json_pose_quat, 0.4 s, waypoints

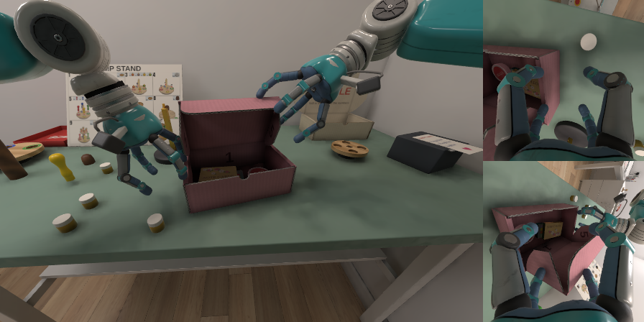R 477 -98 1023, -11 77 -64, 53 59 62, 99, tips 0 -56 123, 56 0 123, 0 57 123, -54 0 124. L 438 130 925, 7 -29 -95, -85 48 -21, 79, tips 0 47 123, 46 0 123, 0 -46 123, -46 0 123. Base. Head -3 30. Camera 165 -5 1103, 87 -5 -50, -5 -100 0
{"right": {"position": [0.477, -0.098, 1.023], "rotation": [0.162, -0.227, -0.875, -0.395], "gripper": 0.099, "thumb": [0.000, -0.056, 0.123], "index": [0.056, 0.000, 0.123], "middle": [0.000, 0.057, 0.123], "ring": [-0.054, 0.000, 0.124]}, "left": {"position": [0.438, 0.130, 0.925], "rotation": [0.043, 0.487, -0.860, 0.147], "gripper": 0.079, "thumb": [0.000, 0.047, 0.123], "index": [0.046, 0.000, 0.123], "middle": [0.000, -0.046, 0.123], "ring": [-0.046, 0.000, 0.123]}, "base": [0.000, 0.000, 0.000], "head": [-0.054, 0.524]}

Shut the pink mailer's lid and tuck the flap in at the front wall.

{"right": {"position": [0.471, -0.099, 1.014], "rotation": [0.136, -0.209, -0.876, -0.412], "gripper": 0.098, "middle": [0.000, 0.055, 0.123], "ring": [-0.053, 0.000, 0.124]}, "left": {"position": [0.437, 0.132, 0.910], "rotation": [0.039, 0.488, -0.863, 0.126], "index": [0.035, 0.000, 0.123], "middle": [0.000, -0.046, 0.124], "ring": [-0.047, 0.000, 0.123]}}
